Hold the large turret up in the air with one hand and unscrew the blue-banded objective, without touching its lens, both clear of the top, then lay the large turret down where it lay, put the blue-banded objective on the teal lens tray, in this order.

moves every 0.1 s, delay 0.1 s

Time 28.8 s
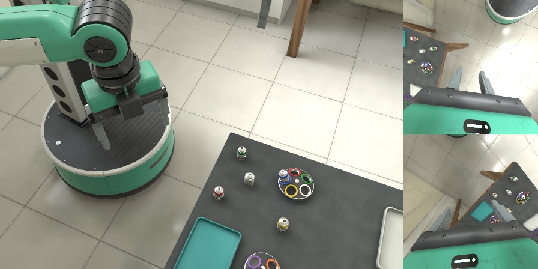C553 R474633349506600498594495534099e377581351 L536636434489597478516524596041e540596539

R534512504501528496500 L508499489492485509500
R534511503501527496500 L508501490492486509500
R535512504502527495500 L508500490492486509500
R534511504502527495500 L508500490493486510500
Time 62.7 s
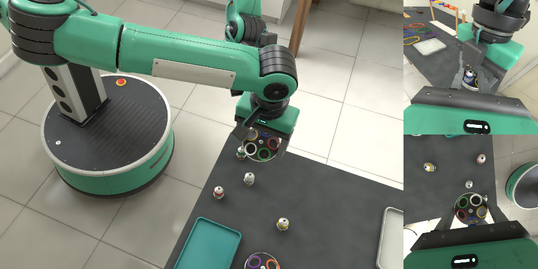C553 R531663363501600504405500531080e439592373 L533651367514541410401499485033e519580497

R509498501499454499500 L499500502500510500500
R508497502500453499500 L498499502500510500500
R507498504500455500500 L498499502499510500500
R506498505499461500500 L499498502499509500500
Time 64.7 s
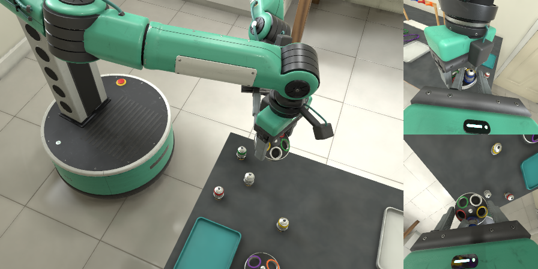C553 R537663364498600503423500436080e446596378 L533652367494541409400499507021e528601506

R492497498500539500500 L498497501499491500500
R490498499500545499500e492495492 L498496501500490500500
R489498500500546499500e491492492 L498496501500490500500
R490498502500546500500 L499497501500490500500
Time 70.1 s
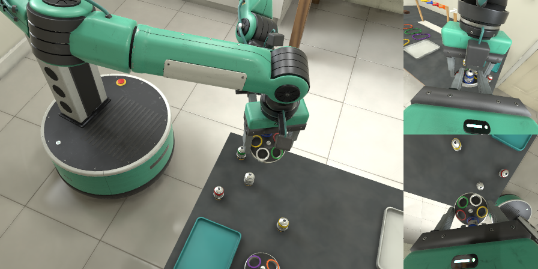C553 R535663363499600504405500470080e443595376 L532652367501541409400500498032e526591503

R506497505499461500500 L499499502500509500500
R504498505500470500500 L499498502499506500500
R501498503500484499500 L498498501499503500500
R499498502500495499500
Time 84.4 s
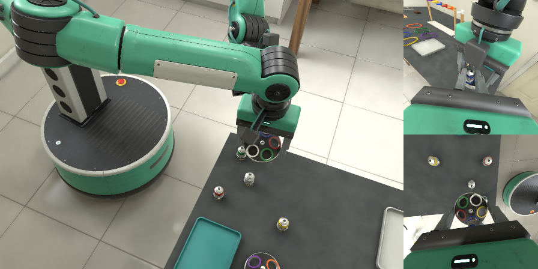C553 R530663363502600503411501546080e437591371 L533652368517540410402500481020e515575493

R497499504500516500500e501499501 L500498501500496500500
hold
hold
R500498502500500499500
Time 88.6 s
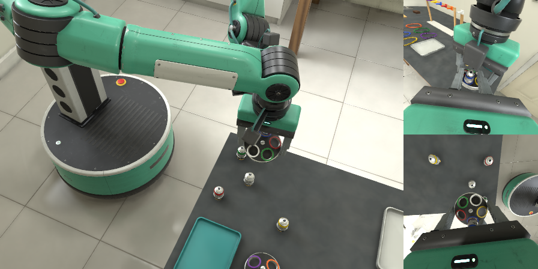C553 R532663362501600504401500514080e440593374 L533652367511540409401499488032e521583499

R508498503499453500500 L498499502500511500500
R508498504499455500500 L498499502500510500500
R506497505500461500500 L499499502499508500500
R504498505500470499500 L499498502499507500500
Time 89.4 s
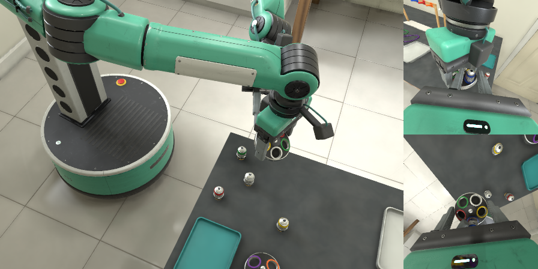C553 R537663364498600503428500430080e446596379 L533652368493541409400500508032e529603507

hold
hold
R497498501499507500500 L499498501500499500483
R496498500499516500500 L499498501500497500500
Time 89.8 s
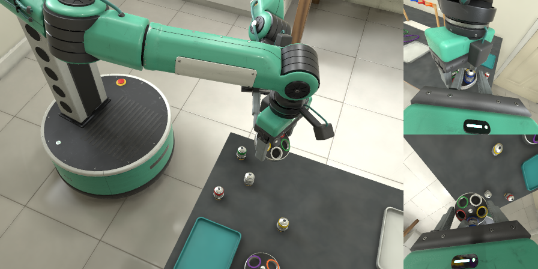C553 R537663364498600503427500431080e446596379 L533652368493540409400499508032e529602507

R494497498500528500500 L498498501500494500500
R492498498501539500500 L498498501500491500500
R490497499500544500500 L498497501500490500500
R489497500500546500500e493494493 L498497501500490500500
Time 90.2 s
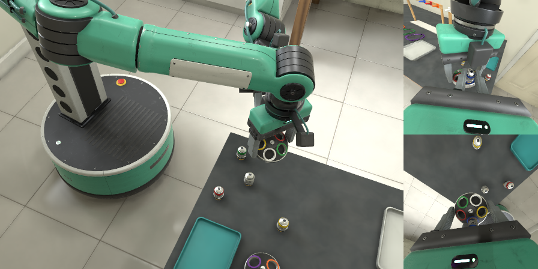C553 R534663363499600504404500474080e442595375 L533652367502540409400499497021e524588502

R490498502500546499500e492492493 L499497501500490500500
R491498504500545500500 L500498501500490500500
R492498504500538500500 L500498501500492500500
R495498505500529500500 L500498502500494500500
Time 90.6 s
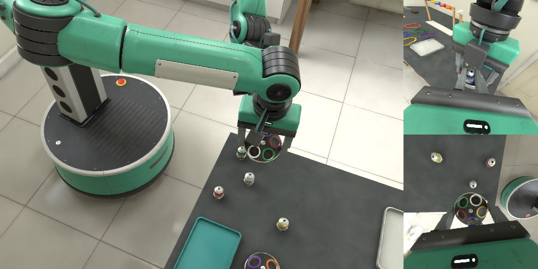C553 R530663363502600503408501540080e437591371 L533652368516540410402500483021e515576493

R497499504500516500500 L500498502500496500500
hold
hold
R500498501500500500500
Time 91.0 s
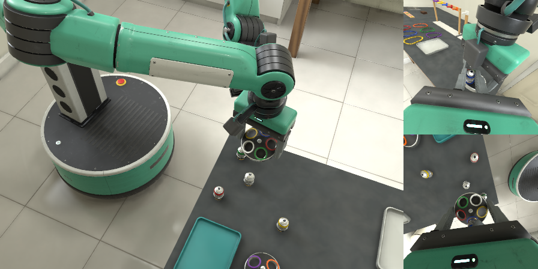C553 R529663364502600502418501558080e436590371 L533652368520541411402500478021e512573491

hold
L499498502500500500512
R500498501500495500500 L499499502500501500500e509511506
R501498500500488500500 L499499502499503500500e513515509
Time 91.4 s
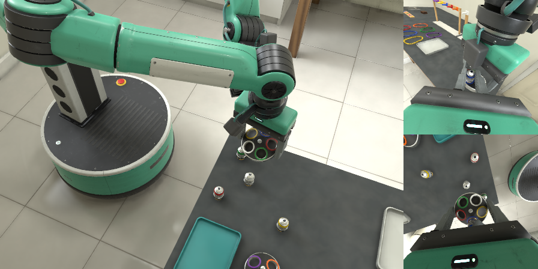C553 R530663363502600503418500557080e437590371 L533651368520541411402500478033e513574492

R505498500500474500500 L500500502499506500500e517521512
R507498499499461499500 L498499501500509500500
R508498500499455499500 L498499502500510500500
R509498501500454500500 L498499502500510500500
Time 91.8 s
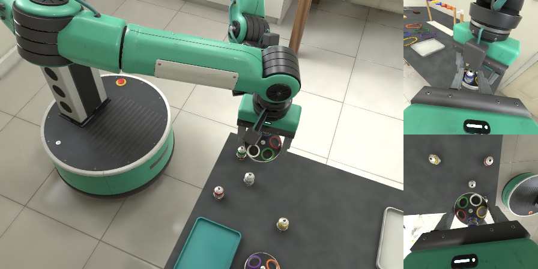C553 R532663362501600503401501514080e440593373 L533652367511541409401500488033e521583499

R509498502500453500500 L498499502500510500500
R508498504499455500500 L499499502499510500500
R506498505499461500500 L499498501499509500500
R503498505500470500500 L500498502500507500500
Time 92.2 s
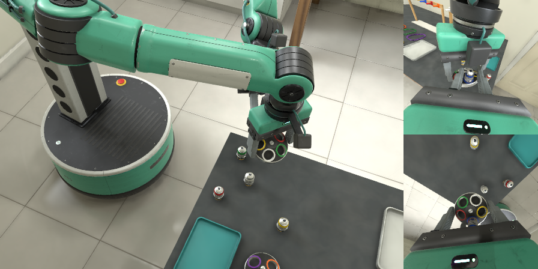C553 R536663363498600503415500447080e446596379 L532652367497541409400500503033e528599506

R501498503500483500500
hold
hold
hold
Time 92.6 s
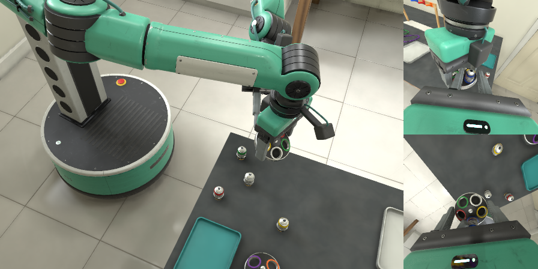C553 R537663364497600503428500430080e447596380 L533652368493541409400500508033e529602507

R498498501500507500500 L498498501499499500481
R496498500500516500500 L498498501499497500500
R493497498500528499500 L499497501500494500500
R491497498500539499500 L498497501500491500500
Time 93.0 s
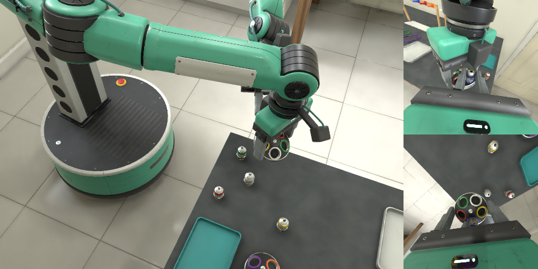C553 R536663363498600503417500444080e445595377 L533652368496540408400500505021e528597506

R490498499500544500500 L498497501500490500500
R490498500500546500500 L499497501500490500500
R491498502500546500500e492495494 L500496501500490500504
R491499504500545500500e494494495 L500496501500490500500
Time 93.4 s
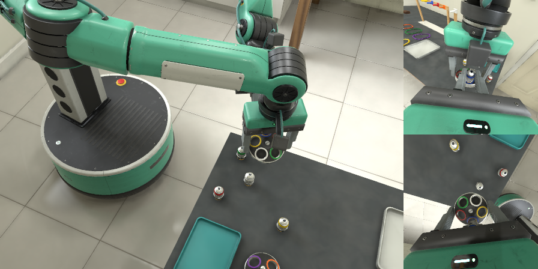C553 R532663362501600503400501508080e439593372 L533652368509540409401500490020e520580497

R492499504500538500500e496495497 L499497501500492500500
R494499504500529500500 L499497501500494500500
R497499504500517500500 L500497501500496500500
R499499502
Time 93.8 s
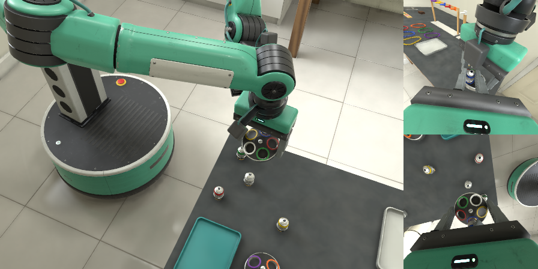C553 R529663363503600502418501557080e436590370 L533651368520541411402500479020e512573491

hold
hold
R500499501500495500500 L499498502499501500512e510512506
R501499500500487500500 L498499501499503500500
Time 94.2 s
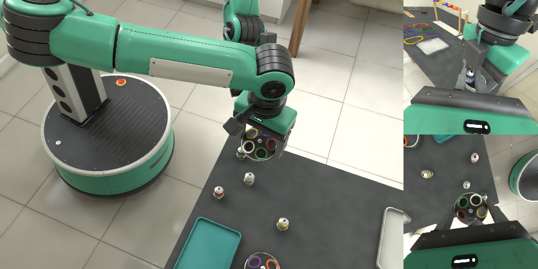C553 R530663363503600503418501557080e436590371 L533651368520541411402500478020e513574492

R505499500500474501500 L499500502499506501500
R507498499499461500500 L498500502500509501500
R509498500499455500500 L499500502500510500500
R509497501500454500500 L498499501500510500500
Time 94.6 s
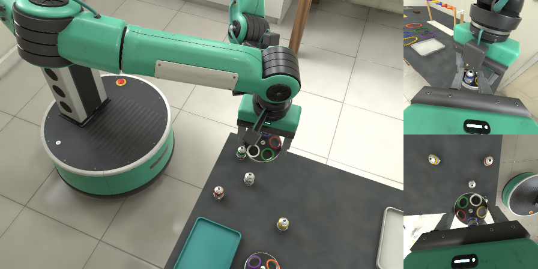C553 R532663362501600503401500514080e441593374 L533652367511541409401499488032e521583499

R508498503500453500500 L498499502500511500500
R507498504499454499500 L499499502499511500500
R506497505499461499500 L499499502499508500500
R504498504500470500500 L499499503499506500500
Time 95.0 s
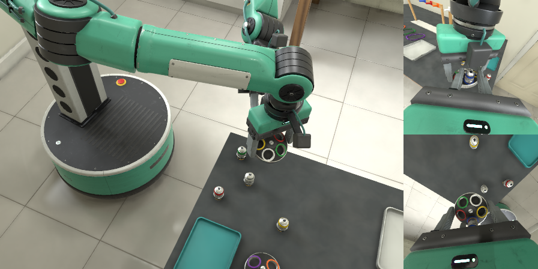C553 R536663363499600503415500447080e445596378 L533652367497541409400500504032e528599506

R501498503500484500500 L498498502499504500500
R500498502500495500500
hold
L497498501500500500500
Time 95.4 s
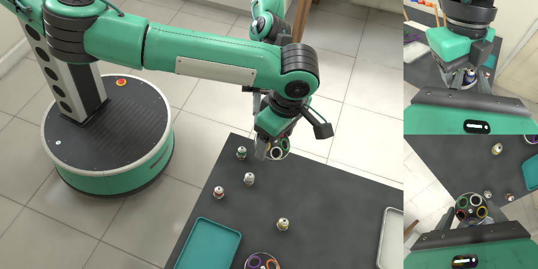C553 R537663364498600503428500430080e447596379 L533652368492540409400500508032e529603507

L498498501
R498498502500501500500 L499498501500500500481
R497498501500507500500 L499498501500499500500
R497498499500515500500 L498498501500497500500
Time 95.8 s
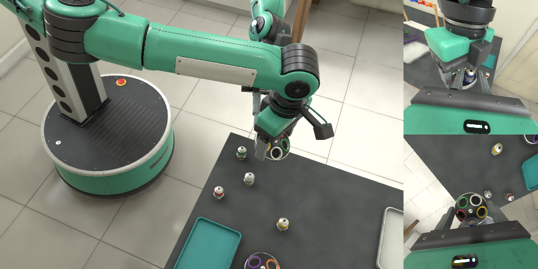C553 R537663364498600503427500432080e446596379 L533652368492540409400500508021e529602507

R494498498500528500500 L498497501500493500500
R491498498500539500500 L498496501500491500500
R490497499500544500500 L498496501500491500504
R490498500500546500500e493493494 L499496501500490500500
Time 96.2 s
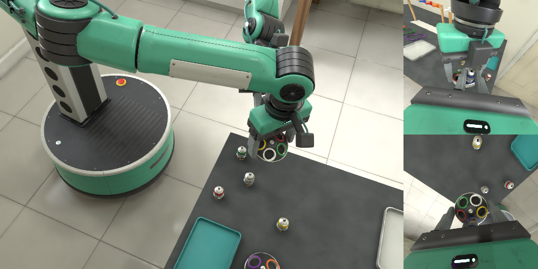C553 R534663362499600504404500473080e442595375 L533652368502541409400500497020e525588502

R491499502500546500500e492494494 L499496501500490500500
R491499504499544500500e493497494 L500496501500490500500
R492499505500538500500e495496496 L499496501499492500500
R494499505500529500500 L500496501499493500500
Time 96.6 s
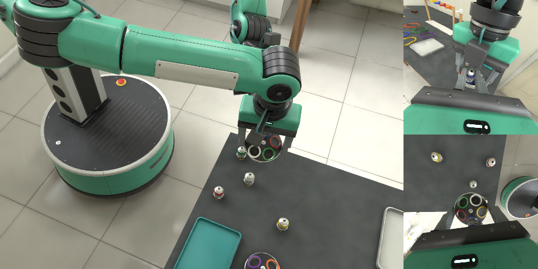C553 R530663363502600503408501540080e437591371 L533652368516541410401500483020e515575493

R497500504500516500500
hold
hold
R501499501500495500500 L500498501499501500512e508511505
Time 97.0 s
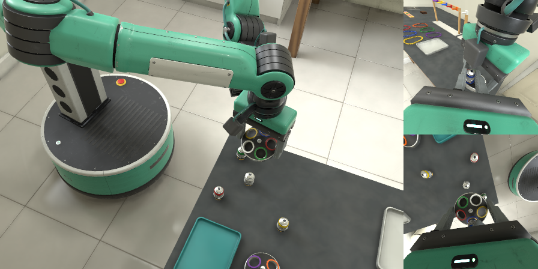C553 R529663363503600503418501558080e436590371 L533652368520541411402500478020e512573491

R502499500500487500500 L499498501499502500500e513516508
R504499500500474500500 L498499502499506501500e518522512
R507498499499462499500 L498500502500509501500
R509498499499455499500 L499501502500510500500
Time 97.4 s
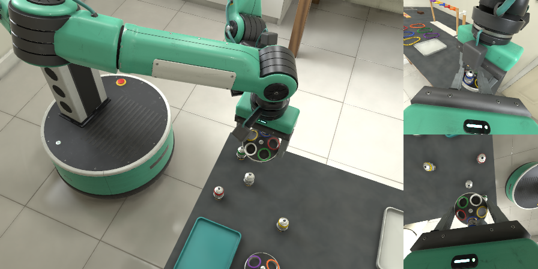C553 R531663363501600504405500532080e439592373 L533651367514541410401499484032e519579496

R509497501499453500500 L498499501499511500500
R508498503499453500500 L498499502499511500500
R508498504500454500500 L499499503500510500500
R506497504500461500500 L498499502500508500500
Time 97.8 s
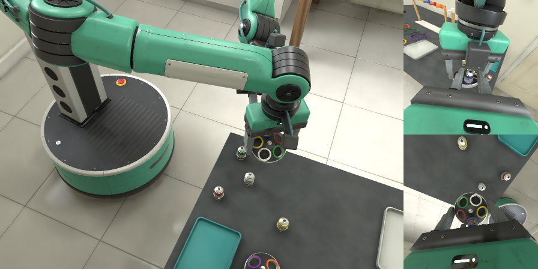C553 R535664363499600503408500461080e445595377 L532652367499541409400500500032e527596505

R503498505499471500500 L499498502499506500500
R501498503499483500500 L498498502499504500500
R500498502
hold
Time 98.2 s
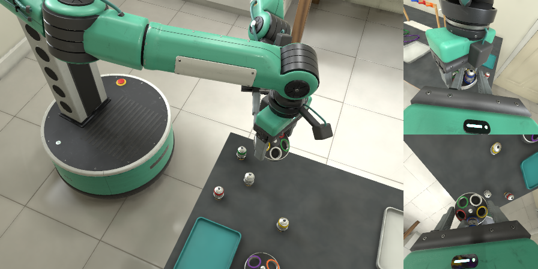C553 R537663364497600502428500430080e447596379 L533652368492540409400500508032e529603508

hold
R497498500500507500500 L498498501500499500481
R496498499501515500500 L499498501500497500500
R494497498501528499500 L499497500500494500500
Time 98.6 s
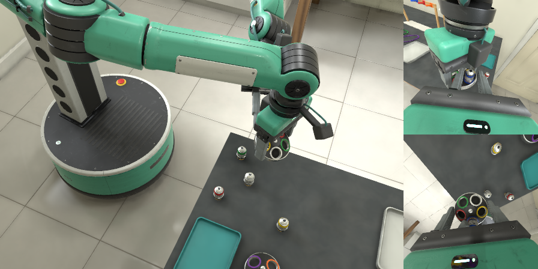C553 R537663364498600503423500436080e446596379 L533652368493540409400500507021e528601507

R492498498500540499500 L498497500500491500500
R490498499500544500500 L498496501500490500500
R489498501500545500500 L498496501500490500500
R490498503500546500500e492495493 L499496501500490500504
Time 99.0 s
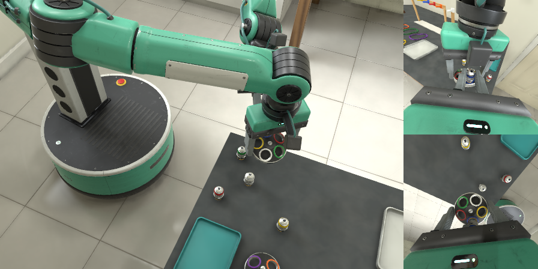C553 R533663362500600504400501490080e440594374 L533652368505541409400500494020e522584499

R491499504500545500500e494494495 L500496501500490500500
R492499505500538500500e496495497 L500496501499491500500e483486484
R494499504500529500500 L500497501499493500500
R497499504500516500500 L500497501
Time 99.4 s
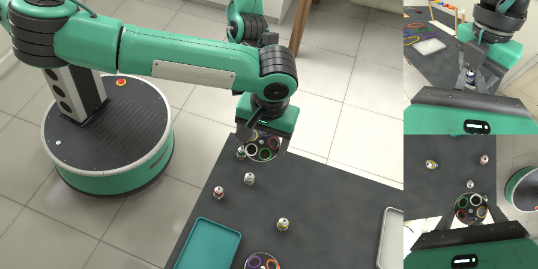C553 R530663363503600503414501550080e436590371 L533651368518541411402500480020e513574492

hold
hold
R501499501500495500500 L500498501499501500512
R502499500500487500500 L499499501499503500500
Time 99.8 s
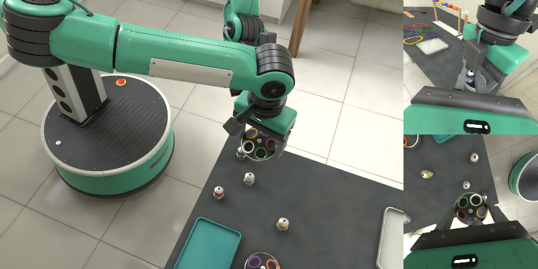C553 R529663363503600503418501557080e436590371 L533651368520541411402500478024e513574492

R504498499500474500500 L498501502500506500500
R507498499499462500500 L498500501500508500500
R509498500499456500500 L499499502500510501500
R509497501500453500500 L498499502500511500500
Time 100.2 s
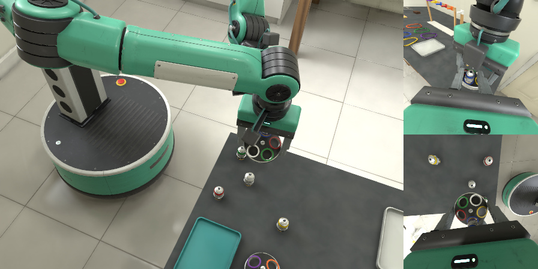C553 R532663363501600503401500514080e441593374 L532652367511541409401500488032e521583498

R508498502500453500500 L499499502499510500500
R508498504499455499500 L498499501499510500500
R506498505499461499500 L499499502500509500500
R504498505500469500500 L499499503500507500500
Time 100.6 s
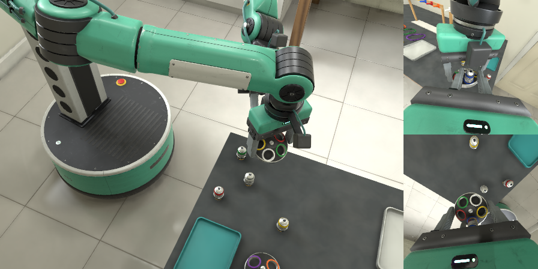C553 R536663363499600503415500447080e446596378 L532652367497541409400500504032e528599506

R501498503500484500500
hold
R498497501
R499497502500500500500 L498498501
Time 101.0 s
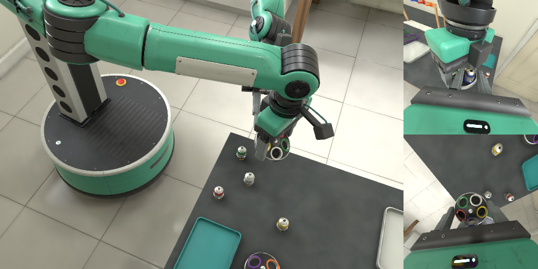C553 R537663364498600502428500430080e446596379 L532652368492541409400500508032e529603507

R499498502
R499498502500501500500 L499498501499500500481
R497498500500507500500 L499498501500499500500
R496498499500515500500 L499498501500497500500
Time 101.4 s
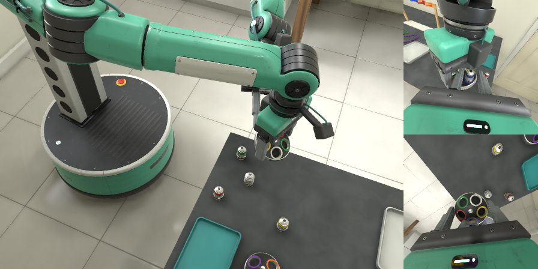C553 R537663364498600503427500432080e446596379 L533652368493540409400500508021e529602507

R494498498500528500500 L498497501500494500500
R491498498500539500500 L498497501500491500500
R490498499500545500500e492494494 L498496501500490500500
R490498500500546500500 L499496501500490500504
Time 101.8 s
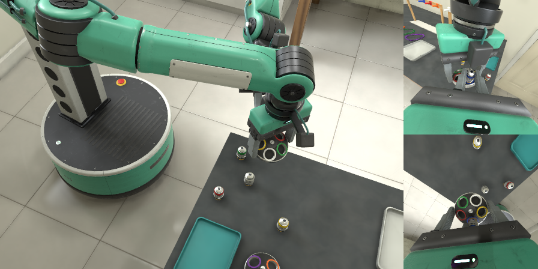C553 R534663362500600504404501473080e442594375 L533652367502540409400499498020e524588502

R490498502500546500500 L499495501500490500500
R491499504500545500500 L499496501500490500500
R492499504500538500500 L499496501500491500500e482484482
R494499504500529500500 L500497502500494500500e489493489
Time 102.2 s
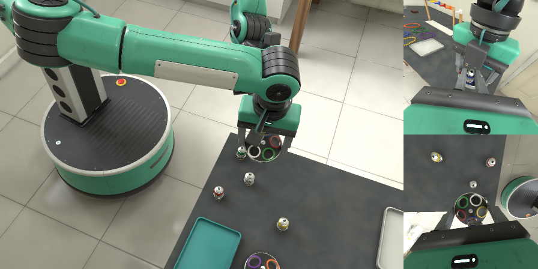C553 R530663363502600503408501540080e437591371 L533651367516541410402500483020e515575493

R497498503500516500500 L502499502500496500500
R499498503
hold
R499498502500500500500 L499498502
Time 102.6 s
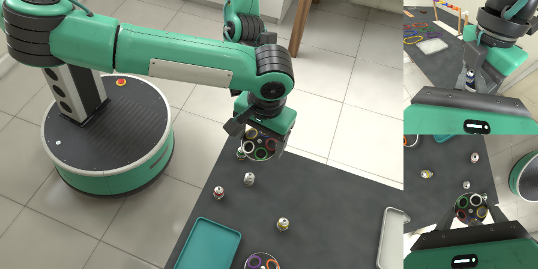C553 R530663364503600503418501558080e436590370 L533651367520541411403499478020e513573491

L499497502
L499495502
R500498500500498500500 L500494502e505505503
R502498495498489498500
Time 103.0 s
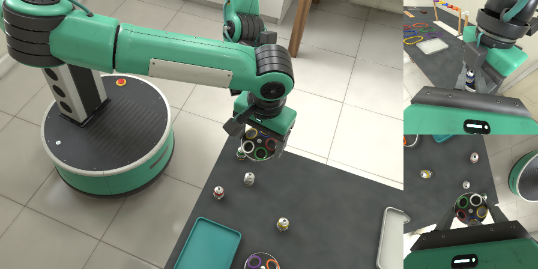C553 R529663364503600503418501557080e436590371 L533650368520541411402499478020e513573492

R505498490497479496500 L500498501
R506498488497474496500
R508498488496473496500 L498498501
R510498490496473496500 L498498504499501499500
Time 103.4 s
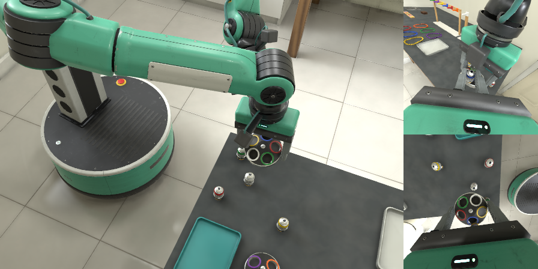C553 R532663358507600501404507528080e436592371 L533650367520541411402499478020e513573492

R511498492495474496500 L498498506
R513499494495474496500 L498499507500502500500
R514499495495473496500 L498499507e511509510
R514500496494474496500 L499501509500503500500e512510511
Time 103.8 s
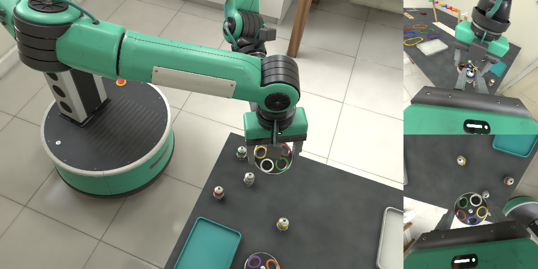C553 R538664354513599498402513487080e440595373 L532650369518541410402500480020e516573495

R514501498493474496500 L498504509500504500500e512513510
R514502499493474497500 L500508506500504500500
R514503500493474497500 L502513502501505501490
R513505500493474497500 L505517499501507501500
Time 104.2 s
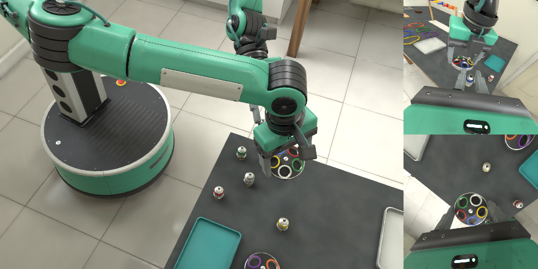C553 R544665353519598495416514448080e443598376 L533653372513541410401500485016e521580500

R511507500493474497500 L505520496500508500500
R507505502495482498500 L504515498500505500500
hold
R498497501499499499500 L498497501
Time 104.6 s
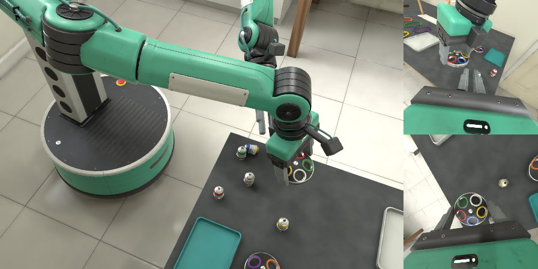C553 R549668352524597494437511423080e445601378 L535660370505542409400499494012e526593503

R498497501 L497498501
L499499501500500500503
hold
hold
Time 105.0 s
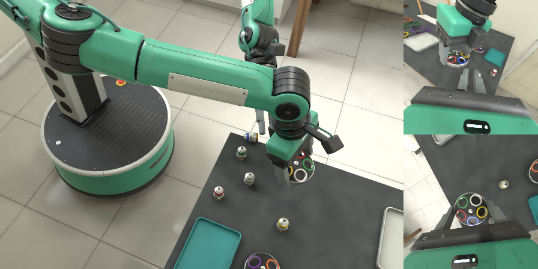C553 R549668352524597494437511423080e445601377 L535660370505542409400499494015e526594503

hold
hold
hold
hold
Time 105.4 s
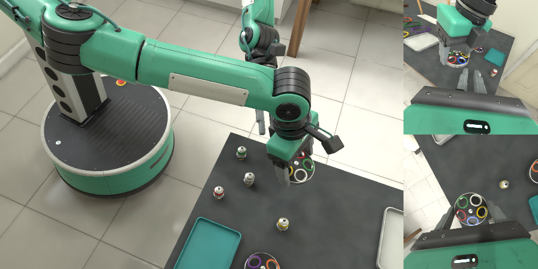C553 R549668352524597494437511423080e445600377 L535660370505542409400499494015e526594503

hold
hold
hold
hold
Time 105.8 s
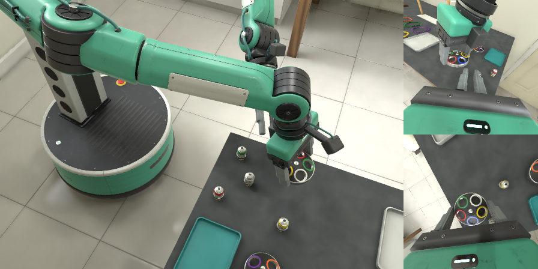C553 R549668352524597494437511423080e445600377 L535660370505542409400499494015e526594503

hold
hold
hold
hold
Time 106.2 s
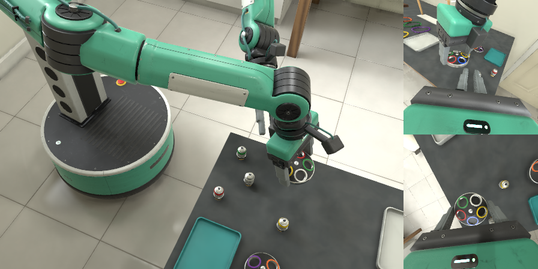C553 R549668352524597494437511423080e445600377 L535660370505542409400499494015e526594503

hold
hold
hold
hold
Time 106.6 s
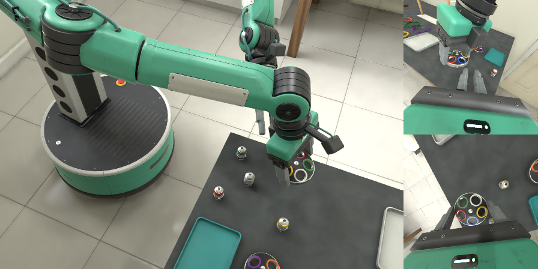C553 R549668352524597494437511423080e445600377 L535660370505542409400499494015e526594503

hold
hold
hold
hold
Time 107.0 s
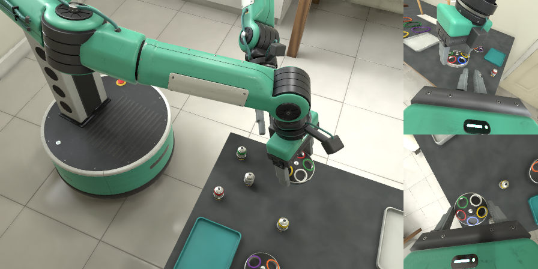C553 R549668352524597494437511423080e445600377 L535660370505542409400499494015e526594503

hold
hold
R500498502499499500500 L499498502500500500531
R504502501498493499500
